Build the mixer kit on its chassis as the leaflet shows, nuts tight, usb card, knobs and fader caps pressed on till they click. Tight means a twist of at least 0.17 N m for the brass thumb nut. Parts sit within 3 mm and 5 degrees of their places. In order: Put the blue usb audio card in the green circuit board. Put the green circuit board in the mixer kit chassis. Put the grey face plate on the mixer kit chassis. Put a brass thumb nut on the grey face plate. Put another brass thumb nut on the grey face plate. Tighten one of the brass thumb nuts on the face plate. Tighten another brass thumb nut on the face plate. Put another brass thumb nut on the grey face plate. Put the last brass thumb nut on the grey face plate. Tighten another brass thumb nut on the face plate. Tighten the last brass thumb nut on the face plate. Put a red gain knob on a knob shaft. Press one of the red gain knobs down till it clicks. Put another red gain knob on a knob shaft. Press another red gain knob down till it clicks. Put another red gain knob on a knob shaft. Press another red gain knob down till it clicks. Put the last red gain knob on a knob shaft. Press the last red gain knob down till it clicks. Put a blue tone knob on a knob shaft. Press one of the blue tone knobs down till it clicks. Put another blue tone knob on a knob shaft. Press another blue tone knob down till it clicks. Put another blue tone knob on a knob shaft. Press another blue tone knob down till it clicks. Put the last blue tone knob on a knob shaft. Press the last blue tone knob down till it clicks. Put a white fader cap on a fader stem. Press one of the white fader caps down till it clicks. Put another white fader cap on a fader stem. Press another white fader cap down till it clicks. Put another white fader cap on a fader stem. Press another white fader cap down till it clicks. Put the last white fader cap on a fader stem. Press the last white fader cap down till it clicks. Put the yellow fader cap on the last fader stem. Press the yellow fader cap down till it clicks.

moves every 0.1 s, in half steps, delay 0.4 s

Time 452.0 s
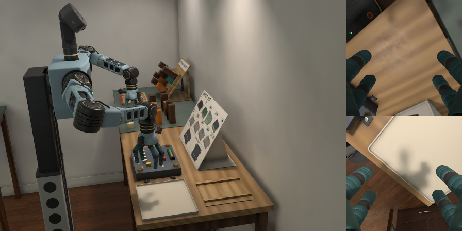C520 R467689627499600498581500442078t518453632i519547631m481547631r481453632e424615568 L435689785500600500542500591080t519548631i519452631m481453631r481547631e369613817

hold
hold
hold
R498500502
hold
hold
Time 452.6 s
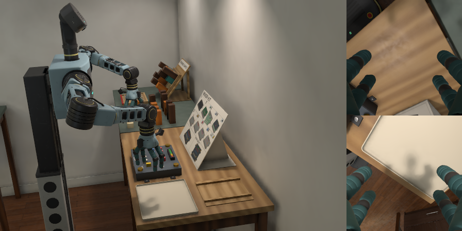C520 R468689623500600500577500436079t518453632i519548631m481548631r481452631e420613567 L435689785500600500542500591080t519548631i519452631m481453631r481547631e369613817

hold
hold
hold
hold
hold
hold
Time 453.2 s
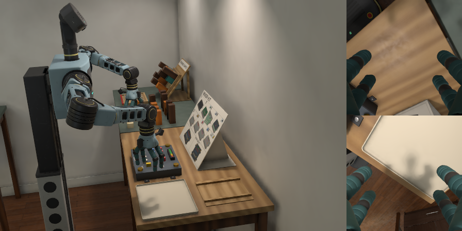C520 R468689623500600500577500436079t518453632i519548631m481548631r481452631e420613567 L435689785500600500542500591080t519548631i519452631m481453631r481547631e369613817

hold
hold
hold
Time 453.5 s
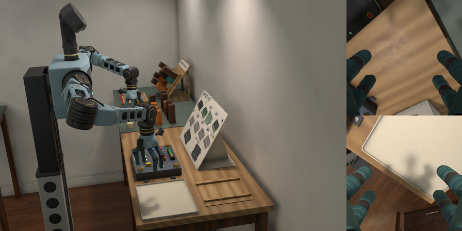C520 R468689623500600500577500436079t518453632i519548631m481548631r481452631e420613567 L435689785500600500542500591080t519548631i519452631m481453631r481547631e369613817

done
